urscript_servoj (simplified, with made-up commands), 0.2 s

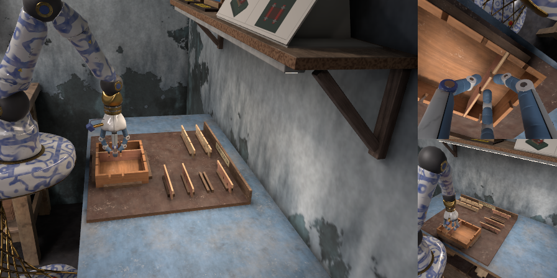R joints 33 22 46 136 -30 32 -53, 366 46 59, -1 0 -100, -1 100 0, 26, tips 0 -21 147, 18 10 147, -18 11 146. Torso joints 566. Base. Camera 359 -1172 666, 26 87 -42, 96 -26 6
servoj([0.5739, 0.3857, 0.8016, 2.3763, -0.5319, 0.5619, -0.9227])
rq_move(208)
set_thumb([0.000, -0.021, 0.147])
set_index([0.018, 0.010, 0.147])
set_middle([-0.018, 0.011, 0.146])
set_torso([0.566])
set_base([0.000, 0.000, 0.0000])

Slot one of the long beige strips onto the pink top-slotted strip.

servoj([0.6376, 0.3283, 0.8838, 2.3166, -0.4166, 0.6625, -0.9927])
set_thumb([0.000, -0.022, 0.146])
set_index([0.018, 0.011, 0.146])
set_middle([-0.019, 0.011, 0.146])
